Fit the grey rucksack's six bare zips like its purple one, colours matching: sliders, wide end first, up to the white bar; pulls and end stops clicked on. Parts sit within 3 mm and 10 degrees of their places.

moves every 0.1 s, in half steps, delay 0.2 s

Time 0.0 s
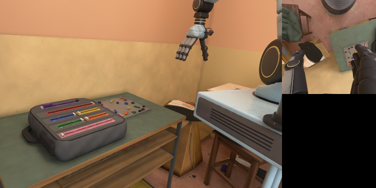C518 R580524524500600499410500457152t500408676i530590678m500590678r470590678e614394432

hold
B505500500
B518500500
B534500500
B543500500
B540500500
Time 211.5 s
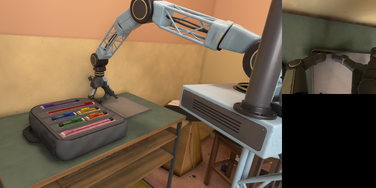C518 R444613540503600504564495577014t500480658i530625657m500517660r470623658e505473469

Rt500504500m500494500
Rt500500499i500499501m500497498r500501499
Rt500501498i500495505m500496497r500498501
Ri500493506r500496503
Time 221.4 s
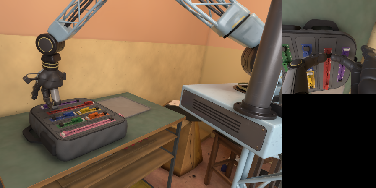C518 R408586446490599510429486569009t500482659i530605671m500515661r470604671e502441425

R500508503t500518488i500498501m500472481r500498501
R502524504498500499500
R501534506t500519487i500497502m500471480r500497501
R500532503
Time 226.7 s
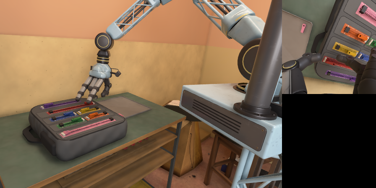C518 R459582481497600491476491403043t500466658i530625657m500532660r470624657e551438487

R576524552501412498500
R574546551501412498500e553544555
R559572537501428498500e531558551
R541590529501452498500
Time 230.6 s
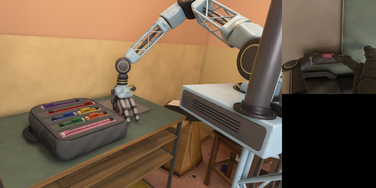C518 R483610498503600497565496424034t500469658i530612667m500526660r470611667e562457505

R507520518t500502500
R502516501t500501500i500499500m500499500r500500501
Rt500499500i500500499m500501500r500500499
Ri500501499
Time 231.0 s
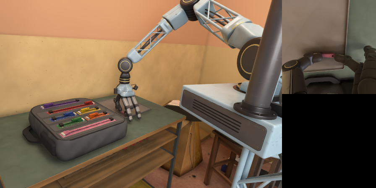C518 R486612505503600496565495424034t500469658i530611667m500526660r470611667e564460507

R500502500t500498500m500501500r500500499
Rt500498500m500502501
Rt500496500m500504501
Rt500495500m500504500
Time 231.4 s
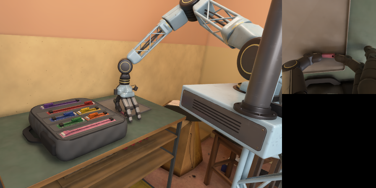C518 R486613505503600496565495424036t500467658i530612667m500527660r470611667e563460507

Rt500497500i500502499m500504500r500503499
Rt500501500i500507495r500507496
Ri500509493r500508494
Ri500509493r500509493
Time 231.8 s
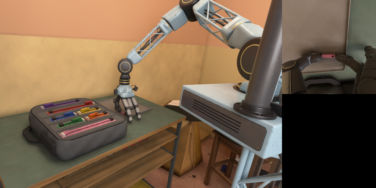C518 R486613505503600497565495424044t500464658i530613666m500531660r470613666e563460507

Ri500507495
Ri500504497r500505496
hold
R500496500
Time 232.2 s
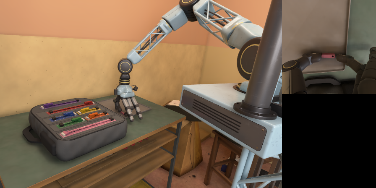C518 R486613505503600497565495424043t500466658i530624658m500532661r470623658e563460507

R500478500i500501499e513490500
R500454500500502500500
R500422500500510500500
R500400500500524500500t500503500m500498499
R502394501498548499500t500506500m500494499
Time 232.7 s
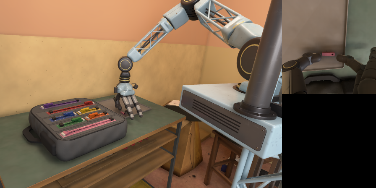C518 R486608505503600497564496424042t500466658i530624657m500532661r470624657e565457507

R499404502497572500500t500509500m500491500
R499432502497588500500t500511500m500489500e511442463
R500458503497594500500t500500499i500499501m500499500e500454467
R500482503496594499500t500500499i500494505m500499499r500495505e490466470
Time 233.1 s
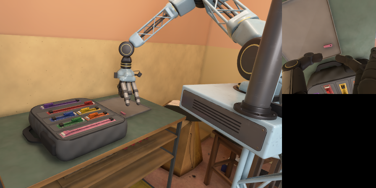C518 R485588505501600496537495407033t500471658i530625657m500527660r470624657e571442500

R499492502497594500500t500498500i500500499m500498500r500501500e483468470
R499498502497596500500t500503500i500501499m500495500
R500498503499596502500t500504500
R500500503499596502500t500505500i500502499
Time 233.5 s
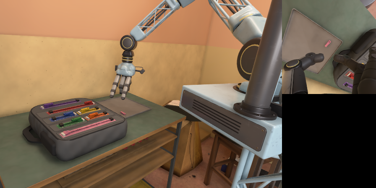C518 R485582505498600494470494405026t500474657i530621660m500523660r470623659e569434493

R500500500499594502500t500501500i500499501m500498499r500500499
R502500501499594502500i500499500m500499500r500501499
R500498503500594503500i500499500m500500501
R499498502500596503500t500501499i500498501m500498499r500502498
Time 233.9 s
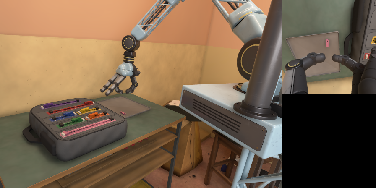C518 R485582506493600496412492453018t500477658i530624657m500518659r470622659e561426482

R500498500500596503500t500501500i500502499m500500501r500503497
R500498500500594503500i500501500m500499499
R499498502500594503500t500502501i500501499m500501501r500505496
R497498500500596503500m500501500
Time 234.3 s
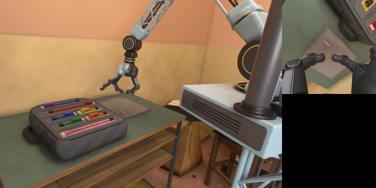C518 R485582506491600501401491512017t500477657i530623658m500518659r470621660e555421474

R497500500502596501500r500503497
R498500499502594501500
R497500500502594501500
R499500502503594500500
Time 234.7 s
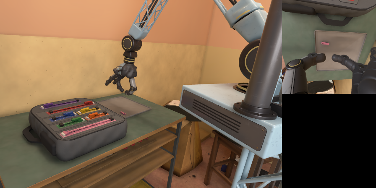C518 R485582507493599508439490578016t500479658i530624657m500519660r470625657e541418459

R497500500503594500500
R497504500503594500500
R499512502503594500500
R499528502501594498500
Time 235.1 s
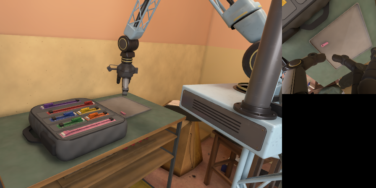C518 R485582507500599512502488599016t500479658i530624657m500519660r470625657e529420446

R496548502501588498500
R496574502501572498500
R499590502501552498500
R502582501501528498500
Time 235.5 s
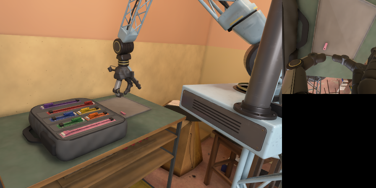C518 R484590507508599510562487577016t500479658i530624657m500519660r470625657e516431441

R502560501502510501500
R500532500502502501500
hold
hold
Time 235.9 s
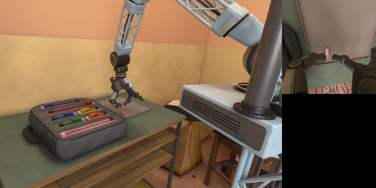C518 R484605507511599509575486564016t500479658i530624657m500519660r470625657e509441443

hold
hold
hold
hold
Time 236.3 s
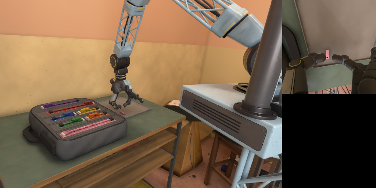C518 R484605507511599509575486564016t500479658i530624657m500519660r470625657e508441443

R502518501
R502536501
R500542500500498500500
R500532500
R500518500
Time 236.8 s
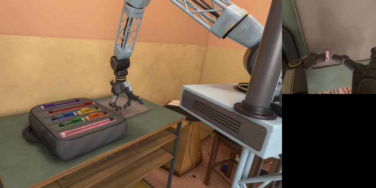C518 R484610508511599509575486564016t500479658i530624657m500519660r470625657e507445445

hold
hold
Rt500501500m500498500
Rt500505500m500495500
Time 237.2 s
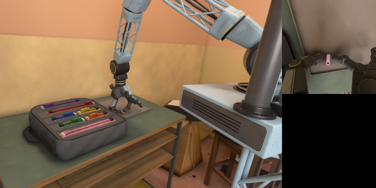C518 R484613508511599509575486565016t500479658i530624657m500519660r470625657e506446446

hold
Rt500505500m500495500
Rt500504500m500495500
Rt500504500m500495500
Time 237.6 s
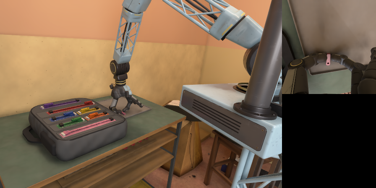C518 R484613508511599509575486565007t500484658i530624657m500514660r470625657e506446446

Rt500502498i500499501m500495497r500499501
Ri500498502r500497503
Rt500503498i500497503m500494497r500495504
Rt500504498i500497503m500494498
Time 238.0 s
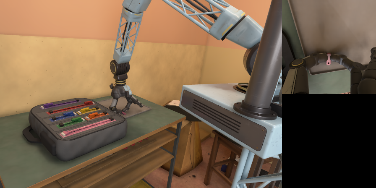C518 R484613508511599509575486565004t500485658i530624657m500512660r470624657e506446446

Ri500495504m500493497r500497503
Rt500505498i500495504r500497503
Rt500505497i500495504m500492496r500496503
R501500498t500506497m500491496r500499501
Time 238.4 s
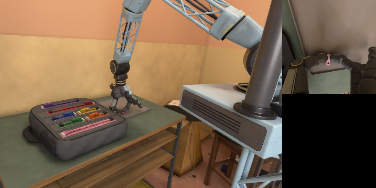C518 R484613508511599509575486565004t500485658i530619662m500512660r470620661e506446446

R501490498i500497502m500490495e508490503
R500474500t500507496i500498502r500499501
R500450500i500498502m500489494r500499500
R498430493500498500500
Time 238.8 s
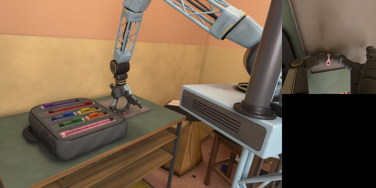C518 R484611507511599509575486565004t500485658i530615665m500512660r470618663e507444446

R492408477500490500500t500508495m500488493r500500499
R485396461500482500500t500509495m500487493r500496503
R475406436498470499500
R466428412498460499500t500510494m500485492r500495504
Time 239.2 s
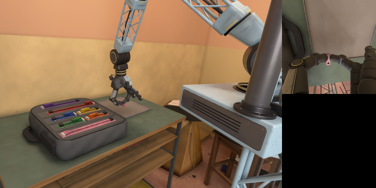C518 R483596505509599510572486568004t500485658i530614666m500512660r470617663e511435441

R457456395500452497500
R454476388501450498500m500484490r500497502
R454492385500448500500t500511493i500499500m500483490
R454498382500446500500
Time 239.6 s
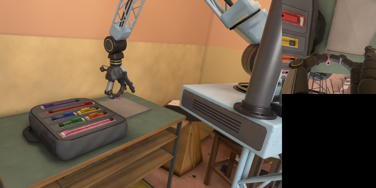C518 R474582483506599513545486588004t500485658i530614666m500512660r470611667e519421424

R454500382498446499500t500512493i500498501m500482489r500498501
R454500382498446499500t500512492i500496503m500481488
R454500385498448499500
R454500385500448500500t500513491i500496503m500480487r500498501
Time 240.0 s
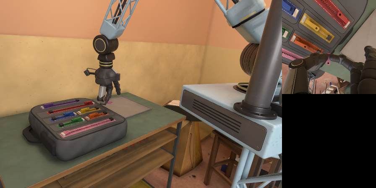C518 R464582459501599514507486599004t500485658i530611667m500512660r470609669e519418414

R452500384499446502500
R452500384499446502500t500514491m500479486r500498501
R454498385499448502500
R452500384500448500500t500515490m500477485r500498501
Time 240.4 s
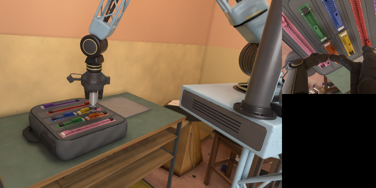C518 R454582435496599513469486594004t500485658i530608670m500512660r470607670e519417405

R454500388500448500500
R458500396500450500500t500516489i500499500m500476484r500498501
R469506419497462500500
R480512447497476500500t500517489i500498501m500475483r500498501
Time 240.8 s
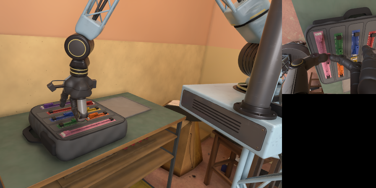C518 R445582412491599512437486576003t500485659i530607670m500512660r470605671e517419397

R490510477t500517488i500496502m500474482r500498502
R498504493
R502500501500500500500t500518487i500497502m500473481r500498501
hold
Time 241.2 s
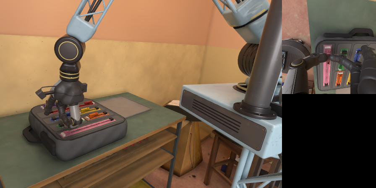C518 R442584405490599510429486569003t500485659i530604672m500512660r470604672e516420396

Rt500519487i500498501m500472480r500498501
hold
Rt500519486i500498501m500471479r500498501
Rt500520486i500498501m500470478r500498501
hold
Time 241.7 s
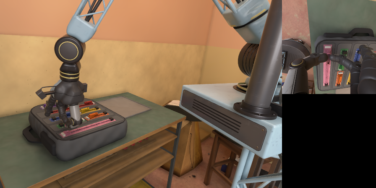C518 R442584405490599510429486569003t500485659i530600674m500512660r470600674e516420396

Rt500521485i500498501m500469477r500498501
R500502500
R500516500500498500500t500521484i500498501m500468475r500498501
R497532500498496499500
R497536500498496499500t500522483i500497501m500467474r500498501
R499532502
R501528498i500498501m500466473r500497501
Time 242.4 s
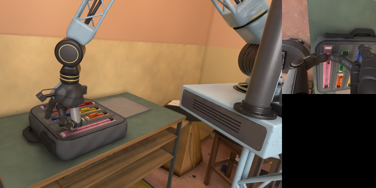C518 R441588405491599509428487568003t500485659i530598675m500512660r470598675e512424397

R500530500
R500532500
hold
R500528500
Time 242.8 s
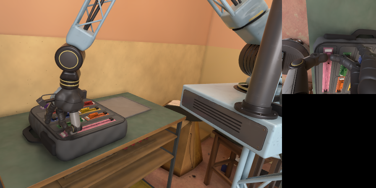C518 R441591405490599509427487568004t500485657i530595676m500513659r470595676e511425397

hold
R500526500
R500518500
R500508500
R500500500
R500492500
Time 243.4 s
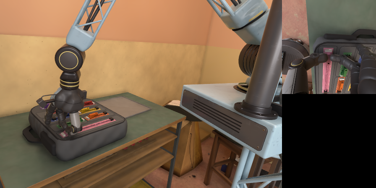C518 R441591405490599509427487568004t500485657i530595676m500513659r470595676e511425397

hold
hold
R501496498
hold
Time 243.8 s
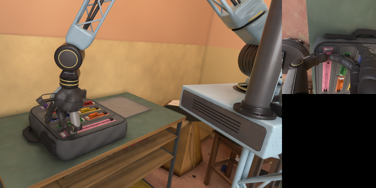C518 R441590405491599509427487568003t500485659i530595676m500511660r470595676e512424397

hold
Rt500513491m500480486
Rt500501499m500497499
Rt500499500m500501500
Rt500499500
Rt500498500
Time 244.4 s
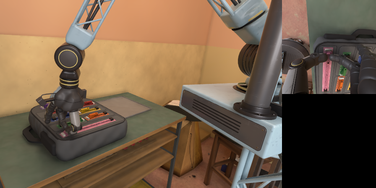C518 R441590405491599509427487568003t500484659i530595676m500511661r470595676e512424397

Ri500505497m500503500r500506498
Rt500496500i500516491m500505500r500517491
Rt500497499i500520488r500520489
Rt500498499i500519488r500516490
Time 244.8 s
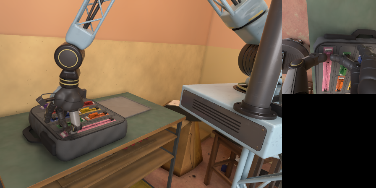C518 R441590405491599509427487568007t500483659i530598675m500513661r470598675e512424397

Ri500513491r500513490
Ri500509493r500506495
Ri500505495m500500499r500505496
Ri500503497r500505496
